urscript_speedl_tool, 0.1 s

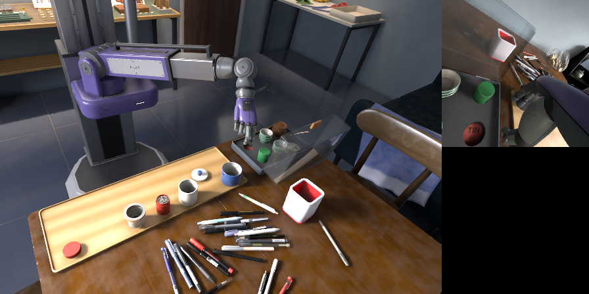R 152 581 761, 1 100 1, 10 1 -99, 48, tips 15 16 122, 24 81 123, 6 78 123, -9 31 78, -18 32 70. Base. Camera 682, 7 64 76, 99 -10 0

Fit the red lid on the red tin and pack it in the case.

speedl(in_tool([-0.217, 0.172, 0.000, 0.01, -0.04, 0.30]), a=5)
rq_move(123)
set_thumb([0.000, 0.000, 0.000])
set_index([0.000, 0.000, 0.000])
set_middle([0.000, 0.000, 0.000])
set_ring([0.000, 0.000, 0.000])
set_little([0.000, 0.000, 0.000])
set_base([0.000, 0.000, 0.00])
